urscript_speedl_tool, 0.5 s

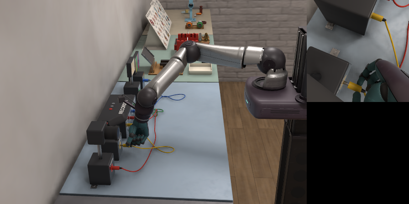R -135 823 1319, -41 75 -53, 9 61 79, 6, tips 17 31 106, 18 60 108, 6 45 63, -10 43 56, -22 42 51. Base. Camera 864, -2 42 91, 100 4 0

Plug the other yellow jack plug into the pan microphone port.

speedl(in_tool([-0.020, -0.002, -0.008, 0.00, 0.00, 0.00]), a=5)
rq_move(245)
set_thumb([0.000, 0.004, -0.001])
set_index([-0.002, 0.006, 0.000])
set_middle([0.000, -0.003, 0.011])
set_ring([0.000, -0.004, 0.008])
set_little([-0.001, -0.002, 0.005])
set_base([0.000, 0.000, 0.000])
